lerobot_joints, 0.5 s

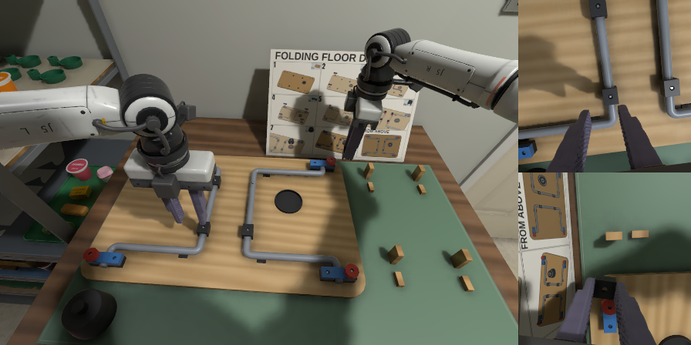R joints 85 37 -90 59 -92 85 -45, 594 -319 94, 1 0 -100, -92 38 -1, 27. L joints 93 28 -98 102 -90 82 -118, 434 87 110, 0 0 -100, -21 -98 0, 37. Torso joints 373. Base. Camera 148 -12 541, 66 -10 -74, -14 -99 0
{"right_j1.pos": 85.5, "right_j2.pos": 37.2, "right_j3.pos": -90.3, "right_j4.pos": 59.3, "right_j5.pos": -91.7, "right_j6.pos": 85.2, "right_j7.pos": -45.2, "right_grip.pos": 21, "left_j1.pos": 92.6, "left_j2.pos": 27.7, "left_j3.pos": -98.5, "left_j4.pos": 102.3, "left_j5.pos": -89.5, "left_j6.pos": 82.3, "left_j7.pos": -117.5, "left_grip.pos": 29, "t1.pos": 373.3, "forward.pos": 0.0, "left.pos": 0.0, "turn_left.pos": 0.0}

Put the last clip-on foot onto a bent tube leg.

{"right_j1.pos": 85.4, "right_j2.pos": 28.5, "right_j3.pos": -90.7, "right_j4.pos": 67.4, "right_j5.pos": -92.8, "right_j6.pos": 85.8, "right_j7.pos": -33.5, "right_grip.pos": 13, "left_j1.pos": 95.0, "left_j2.pos": 48.3, "left_j3.pos": -100.0, "left_j4.pos": 122.2, "left_j5.pos": -90.6, "left_j6.pos": 83.0, "left_j7.pos": -118.2, "left_grip.pos": 29, "t1.pos": 373.9, "forward.pos": 0.0, "left.pos": 0.0, "turn_left.pos": 0.0}
